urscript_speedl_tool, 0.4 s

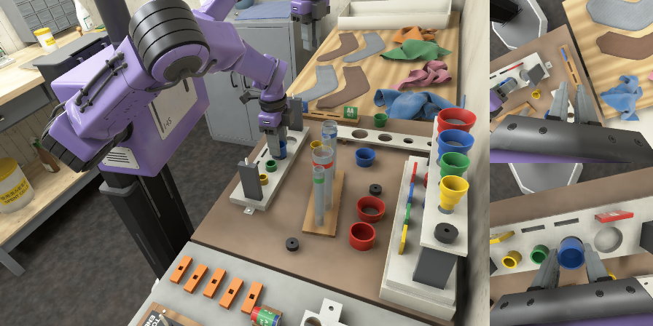R 6 529 706, 0 100 0, 45 0 89, 41. L 135 346 921, 0 100 0, 87 0 49, 16. Base. Camera 583, -10 63 77, 99 16 0

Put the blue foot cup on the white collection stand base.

speedl(in_tool([0.000, 0.002, 0.023, 0.00, 0.00, 0.00]), a=5) # right
rq_move(160) # right
speedl(in_tool([0.000, 0.000, 0.000, 0.00, 0.00, 0.00]), a=5) # left
rq_move(212) # left
set_base([0.000, 0.000, 0.000])
